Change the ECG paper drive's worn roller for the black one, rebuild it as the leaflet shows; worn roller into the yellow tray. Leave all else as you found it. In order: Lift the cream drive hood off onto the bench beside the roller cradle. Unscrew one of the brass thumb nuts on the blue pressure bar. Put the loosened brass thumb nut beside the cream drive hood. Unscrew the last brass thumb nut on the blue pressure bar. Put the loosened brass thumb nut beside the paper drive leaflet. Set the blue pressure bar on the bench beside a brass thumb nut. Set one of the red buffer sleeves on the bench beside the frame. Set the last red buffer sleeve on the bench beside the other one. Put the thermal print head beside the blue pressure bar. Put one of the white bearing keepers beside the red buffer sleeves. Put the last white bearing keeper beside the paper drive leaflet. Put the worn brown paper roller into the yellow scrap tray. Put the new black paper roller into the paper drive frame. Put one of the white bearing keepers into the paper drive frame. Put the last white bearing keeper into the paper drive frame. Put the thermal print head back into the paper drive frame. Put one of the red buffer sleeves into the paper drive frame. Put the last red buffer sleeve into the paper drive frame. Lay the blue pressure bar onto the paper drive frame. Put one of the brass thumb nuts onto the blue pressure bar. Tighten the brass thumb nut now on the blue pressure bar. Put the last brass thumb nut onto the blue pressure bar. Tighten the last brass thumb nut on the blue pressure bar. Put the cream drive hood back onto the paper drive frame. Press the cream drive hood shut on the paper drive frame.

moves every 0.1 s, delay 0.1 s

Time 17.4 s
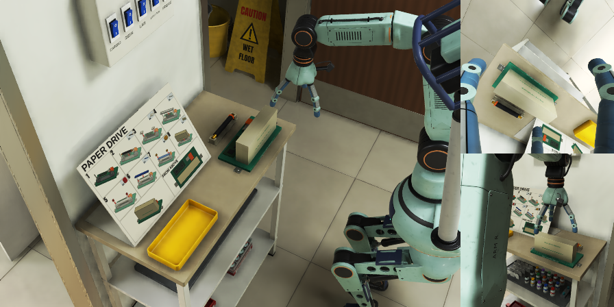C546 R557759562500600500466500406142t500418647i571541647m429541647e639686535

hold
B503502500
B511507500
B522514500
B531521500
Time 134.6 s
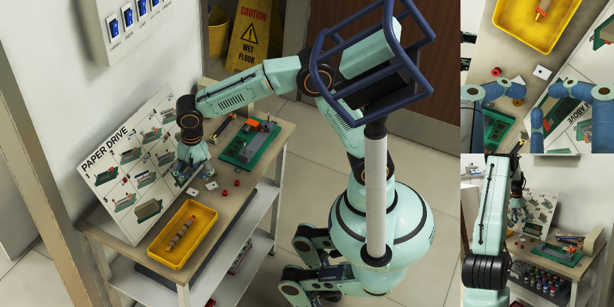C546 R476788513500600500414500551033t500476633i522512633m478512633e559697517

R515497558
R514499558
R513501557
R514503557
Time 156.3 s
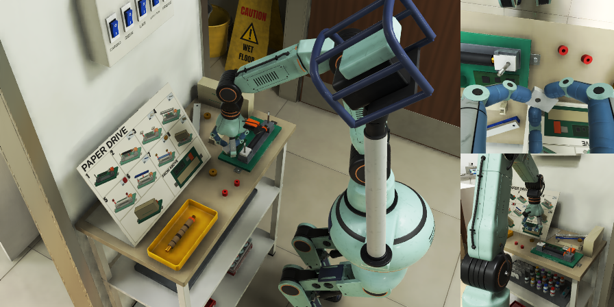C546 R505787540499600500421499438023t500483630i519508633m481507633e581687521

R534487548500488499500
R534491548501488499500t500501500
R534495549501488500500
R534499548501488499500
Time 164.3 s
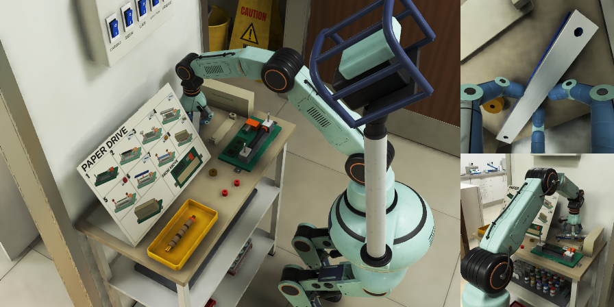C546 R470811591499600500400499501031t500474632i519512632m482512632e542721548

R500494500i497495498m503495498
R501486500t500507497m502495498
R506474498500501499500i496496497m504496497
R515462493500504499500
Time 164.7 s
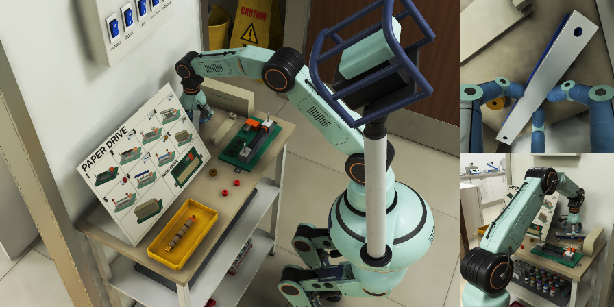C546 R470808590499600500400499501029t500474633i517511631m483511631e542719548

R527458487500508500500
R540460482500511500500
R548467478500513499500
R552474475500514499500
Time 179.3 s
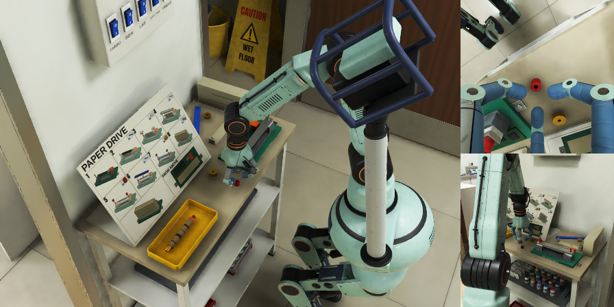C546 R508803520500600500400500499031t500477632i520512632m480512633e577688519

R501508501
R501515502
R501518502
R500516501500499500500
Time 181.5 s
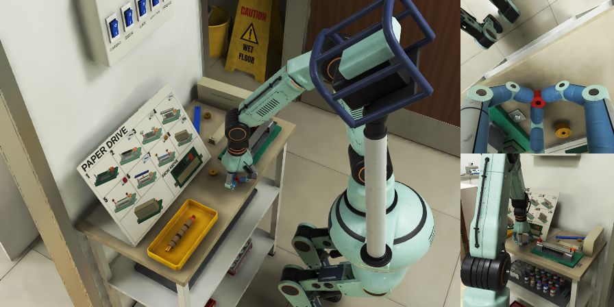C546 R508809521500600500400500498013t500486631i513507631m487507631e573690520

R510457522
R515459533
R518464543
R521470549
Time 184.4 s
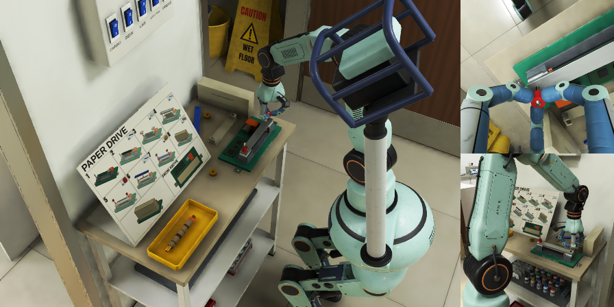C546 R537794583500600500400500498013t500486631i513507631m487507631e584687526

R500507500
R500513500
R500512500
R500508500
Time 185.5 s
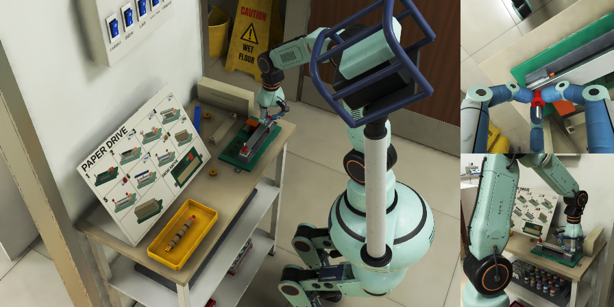C546 R537799583500600500400500498014t500486631i513507631m487507631e582687528

R500498500t500496500i504502500m496502500
R500491500t500489500i509506500m491506500
R498481500t500486502i511507501m489507501
R491471501t500490501i508505501
R479465502500501500500i504503501
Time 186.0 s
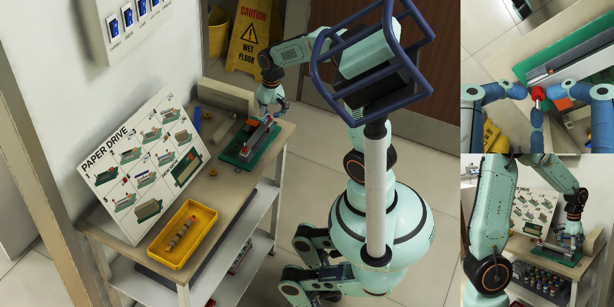C546 R536795583500600500400500498033t500475632i521512632m479512632e584687526

R463472504
R449483506
R441494506
R439503506
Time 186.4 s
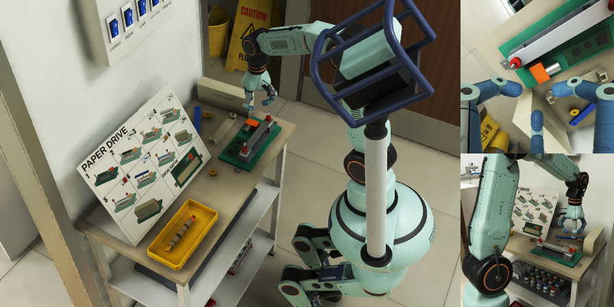C546 R521783585500600501400500499043t500470632i525514632m474515633e580688529

R440510506
R441515506500501501500
R443521506
R445527506
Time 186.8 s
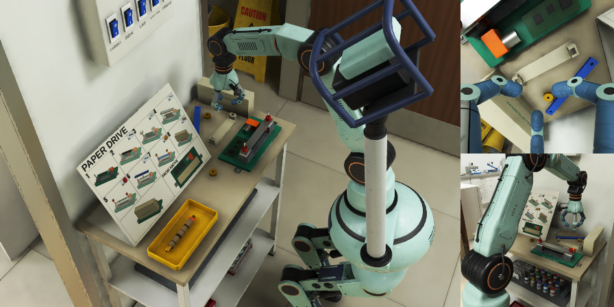C546 R495786588501600500400501500043t500470632i525515632m474515633e562699539

R451532505
R461535504
R476531503
R488524501
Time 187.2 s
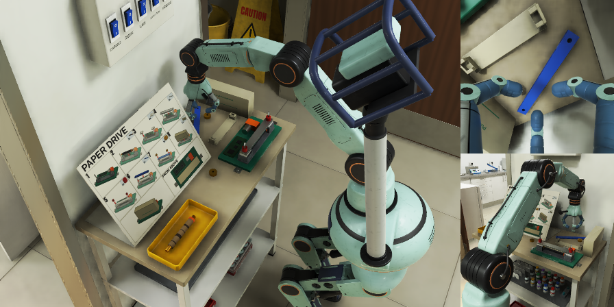C546 R474798590501600500400501500043t500470632i525515632m474515633e546715546

R496513500
R499504500
hold
hold
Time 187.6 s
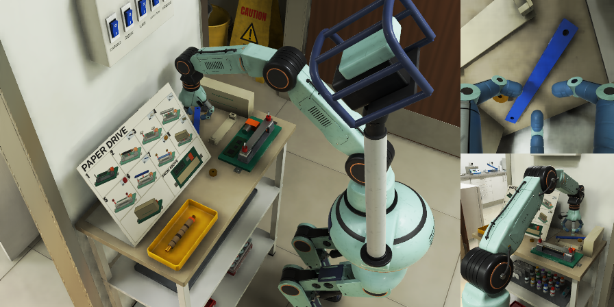C546 R471805590500600500400500500043t500470632i525515632m474515633e543719548

hold
R500512501
R501522501
R501522500
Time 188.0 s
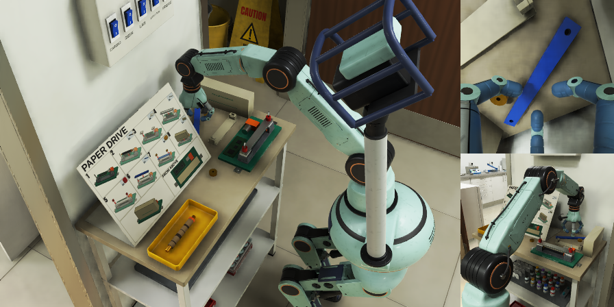C546 R471808590500600500400500500043t500470632i525515632m474515633e542719548

R500515500
R500507500
hold
hold
Rt500513500i490494500m510494500
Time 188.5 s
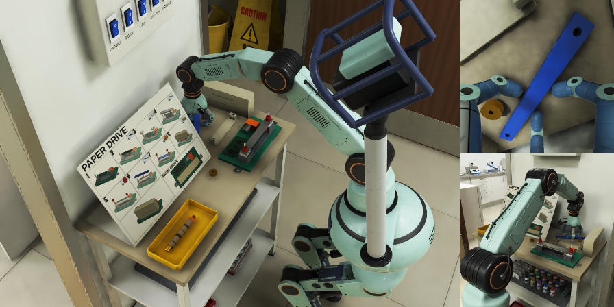C546 R471813590500600500400500500043t500470632i525514632m474515632e541721549

hold
Rt500511500i490494500m510494500
R500502500t500498499i500499499m503497499
Rt500500497i497496497m503496497
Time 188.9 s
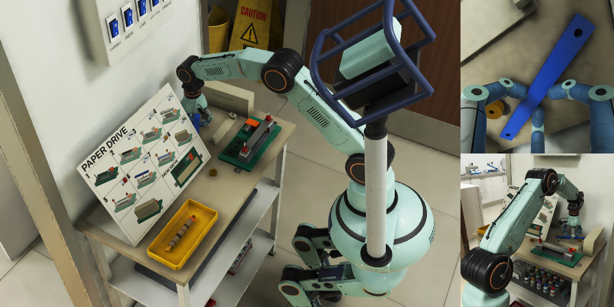C546 R471813590500600501400500500028t500478634i518512634m481512634e541721549

Rt500504495i494494494m506494494
Rt500507496i492494495m506494495
Ri494495496
R500495500t500508497i495494497m505494497
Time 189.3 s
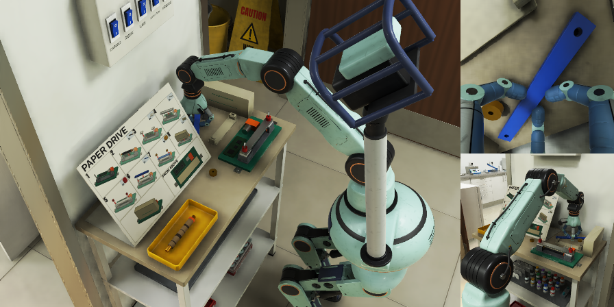C546 R471814590500600500400500500025t500477631i515511631m484511631e541721549

R500487500i497493497
R506474497500501500500m504493497
R515461493500504500500
R526456488500507500500
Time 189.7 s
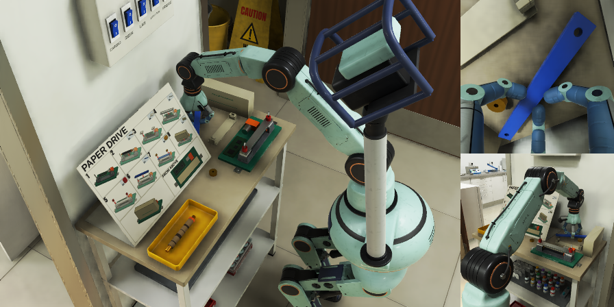C546 R472808590500600500400500501023t500477632i514510631m486510631e543718548

R538458482500511500500i498492497m502493497
R546465478500513500500
R551470476499514499500
R554478475499515499500i499492497m501492497
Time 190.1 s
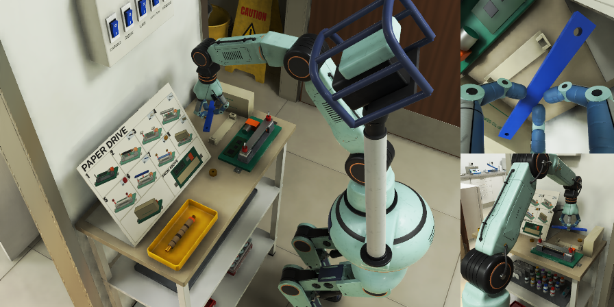C546 R487790583499600501401499516023t500476632i514510631m486510631e558701539

R556484474499516499500
R555491475500516499500
R552499476500515499500
R543507480499512499500i500492497m500492497
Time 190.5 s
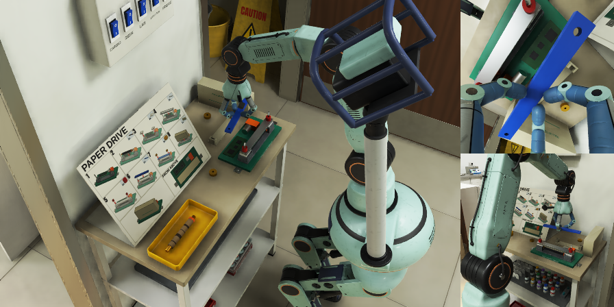C546 R511783571499600501408498538023t500476632i514510631m486510631e579688526

R526512488499507499500
R511512495499504498500
R504507498
hold
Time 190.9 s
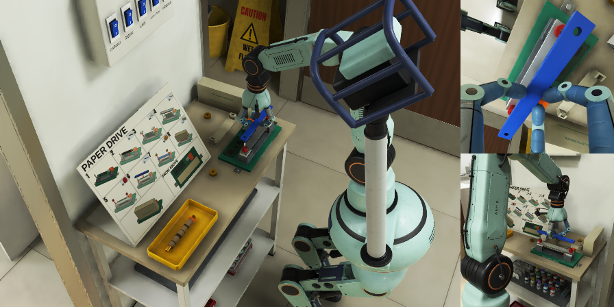C546 R524787565500600500413499550023t500476632i514510631m486510631e588685521

hold
hold
hold
R500501501501500500500
R499503501t500509495i500492498m499492498
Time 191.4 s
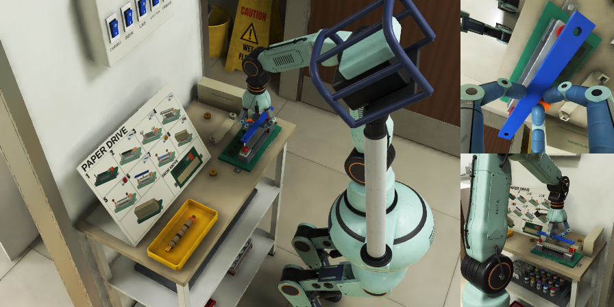C546 R524788565500600500413500550023t500476632i514510631m486510631e587685521

R499504500501500499500
R500505500501499499500
R500506500t500509496i494495495m506496495
R500508500
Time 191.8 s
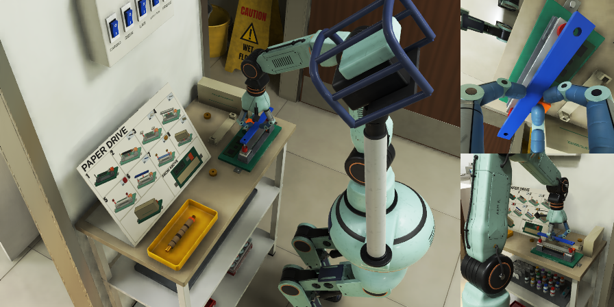C546 R524789565501600502413500549023t500476632i514509631m486509631e587686521

R500511500
R500512500
R500507500i497495497m502495498
R500502500
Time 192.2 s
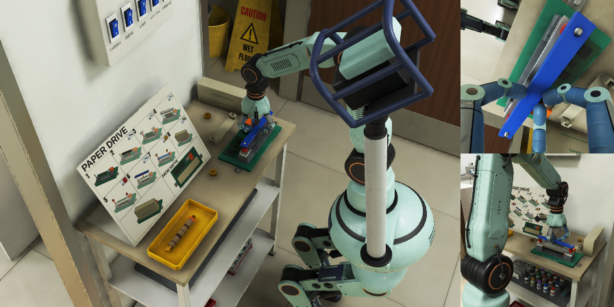C546 R524794565501600502413500549020t500476632i511510630m489510629e585686523

hold
hold
R500501500500500501500
R500501500499500502500
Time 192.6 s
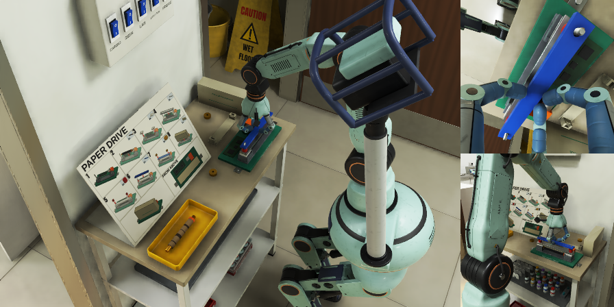C546 R524794565501600502413500549020t500477633i511510630m489510629e584686523

R500503500
R501504500
R500503500
hold
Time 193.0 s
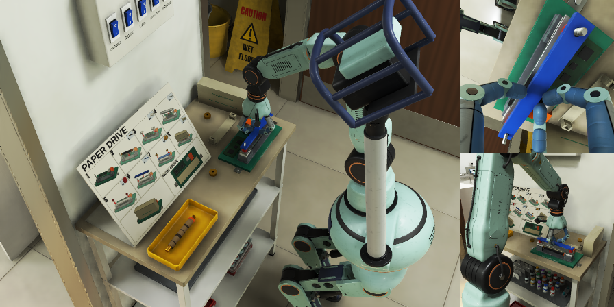C546 R524796565499600501413499549020t500477633i511510630m489510629e584686523

hold
Rt500507496i499496498m501496498
Rt500503498i504499501m496499501
R500500500t500498500i510503503m489503503
R500498500t500496500i513504503m487504503
R499490500500499500500t500496500i512503503m488503503
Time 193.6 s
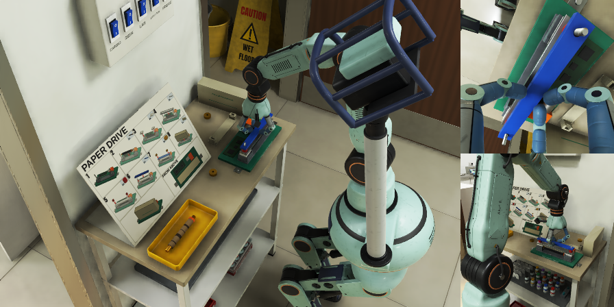C546 R524796565499600501413499549024t500476632i514511630m486511630e584686523

R497481497499495499500i506502501m494502501
R488478488499482499500i502500500m498500500
R477481478500467500500
R470488472500457500500m501500500
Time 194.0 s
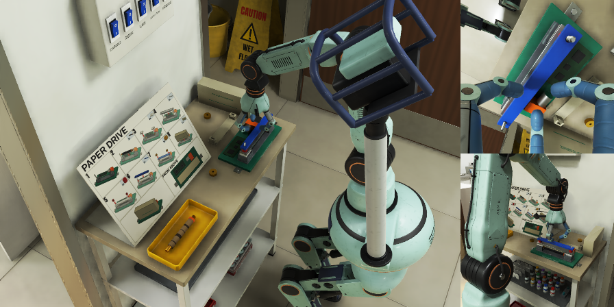C546 R522789563500600500407500538040t500472632i524514633m476514632e586686521

R467496469500452500500t500501500
R466503468500450500500
R466507467499451500500
R466513467499450500500
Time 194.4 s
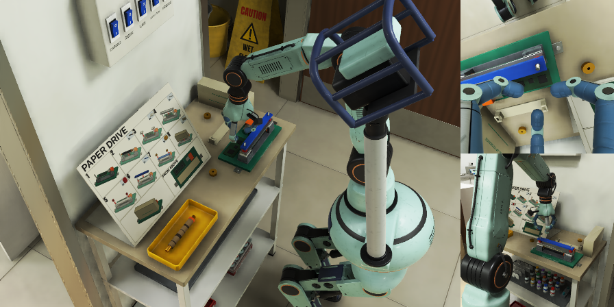C546 R508786550500600501405500469039t500473632i524514632m476514632e581687522

R467518468499451500500
R470525470499455501500
R474531475499462501500
R483529484500475501500
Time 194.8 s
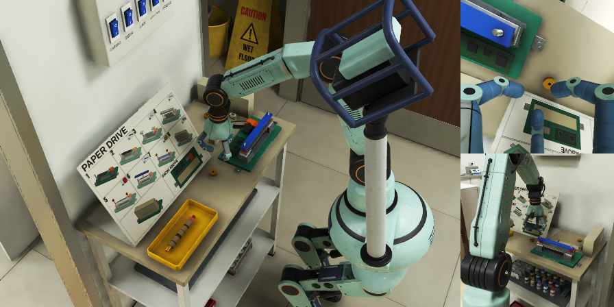C546 R493794536501600500450501414039t500473632i524514632m476514632e569692523

R493522493500489501500
R499512498
hold
R500500500500500500500
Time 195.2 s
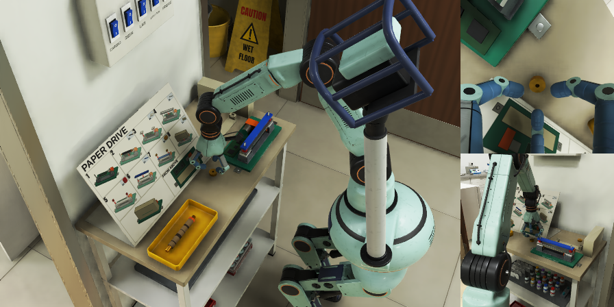C546 R488804532500600501472501404039t500473632i524514632m476514632e562695523

hold
R500502500
R501512501
R502521501
R501521500
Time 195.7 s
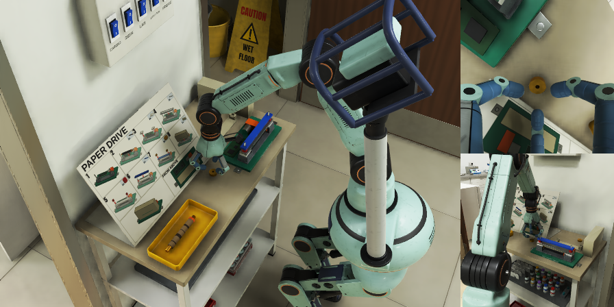C546 R488806532500600501472501404039t500473632i524514632m476514632e561696523

R500515500
R500507500
hold
hold
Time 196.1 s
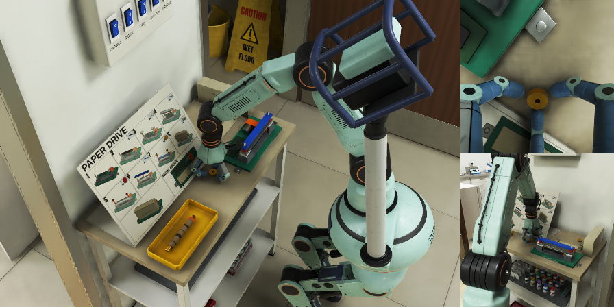C546 R489813532500600501472501404039t500473632i524514632m476514632e558698523

R501500500499499500500t500506500i495497500m505497500
Rt500512500i490494500m510494500
R500500500500500500500t500505500i495497500m505497500
Rt500500499i497499498m503498498
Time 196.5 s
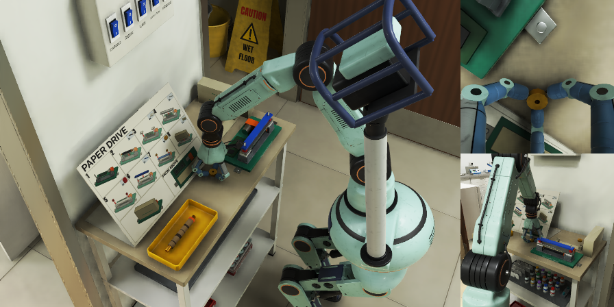C546 R489813532500600500473500404025t500481633i518510633m482511633e558698523

Rt500501498i495498496m505497496
Rt500505497i492496495m508496495
R500499500
R500492500t500506498i492495496m508496496
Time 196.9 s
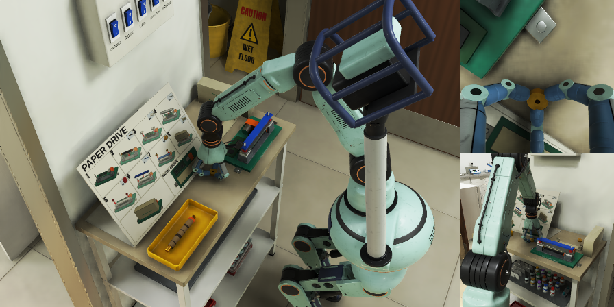C546 R489813532500600500473500404022t500481631i517509631m484509631e558698523

R501483501500499500500i491495496
R505471503500493500500t500506497i491495495
R511461506500485500500m508495495
R520458511500472500500i491495494
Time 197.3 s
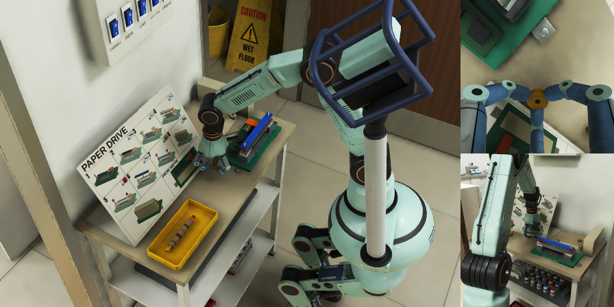C546 R490803532500600500480500402021t500482631i516509631m484509631e562695523

R529460516500461500500m509496495
R533467518500456499500
R534476518501454499500
R533486517501455499500
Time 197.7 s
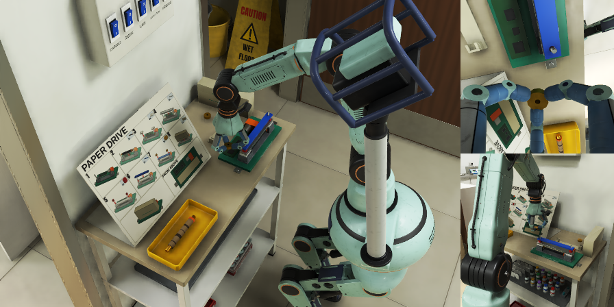C546 R503787539500600500539500408021t500482631i516509631m484509631e578688522

R529494515500461499500
R519503511500472499500
R511508507500484500500
R505507503500492500500
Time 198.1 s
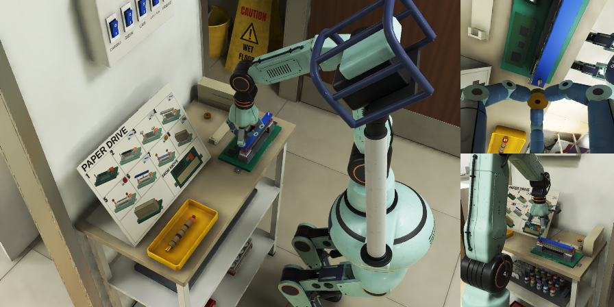C546 R514785545500600500579500438021t500482631i516509631m484509631e588685520

R502503501
hold
R500500500
hold
R500500500
hold
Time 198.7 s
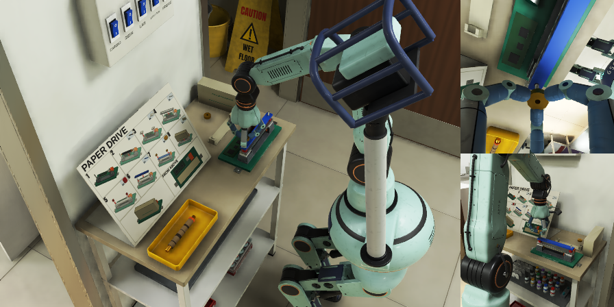C546 R515787545500600500581500442021t500482631i516509631m484509631e588685520

R499501500
R499503501
R500504501
R500505500
R500507500
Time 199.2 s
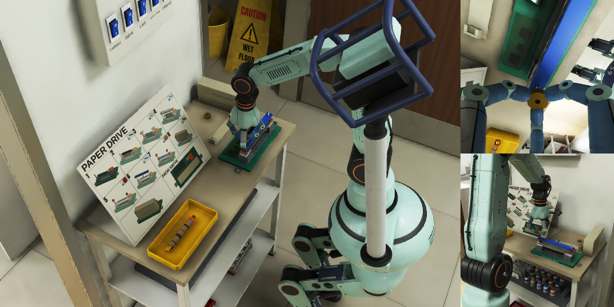C546 R515788546500600500581500442021t500482631i516509631m484509631e588685520

R500508500
R500509500
R500508500500504500500
R500505500500524500500m510497495
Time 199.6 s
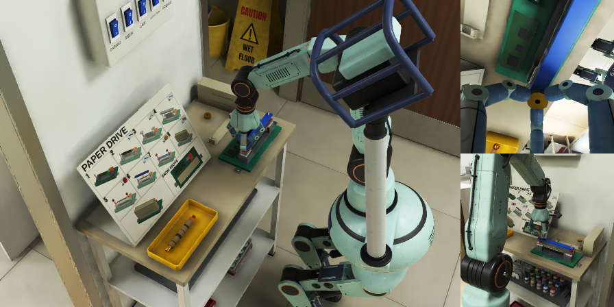C546 R515791546500600500581500442021t500482631i516509631m484509631e586686521

R500501500501546500500
R500500500500556500500
R500501500500557500500
R500501500500557500500
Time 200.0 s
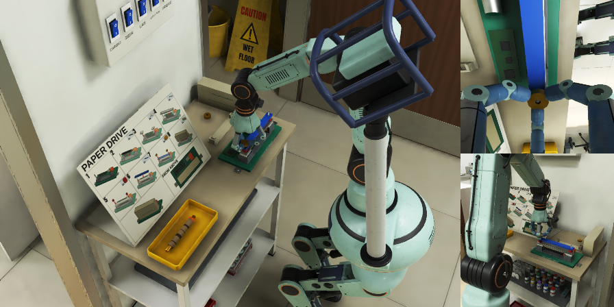C546 R515793546500600501536501407021t500482631i517509631m485509632e585686521

R500500500500558500500
R500501500500558500500
R500501500500558500500
R500501500500557501500
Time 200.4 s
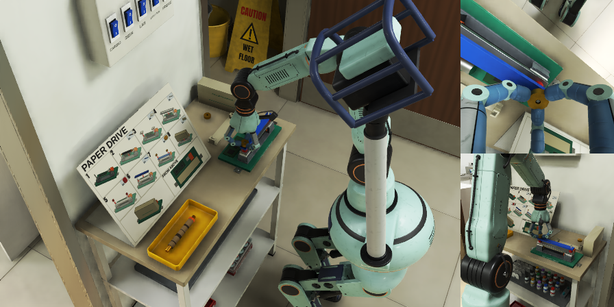C546 R515793546500600501450501413021t500482631i517509631m485510632e585686521

R499501500500557501500
R499501500500557500500i489496494m509496494
R499501500500558500500
R499501500500558500500
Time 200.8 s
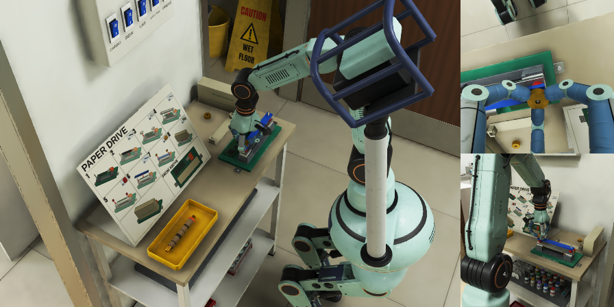C546 R515793546500600500402500482021t500482631i517509631m485509632e585686521

R499501500500558501500
R499501500501558501500
R499500500501558500500
R499500500500558500500
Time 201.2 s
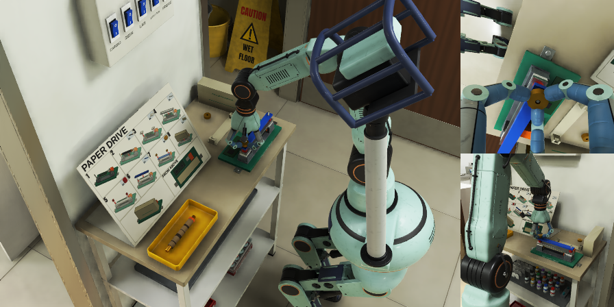C546 R515793546500600500424500565021t500482631i517509631m485509632e585686521

R499501501500557501500
R499501501501557501500
R499501501501558500500
R499501501500557500500
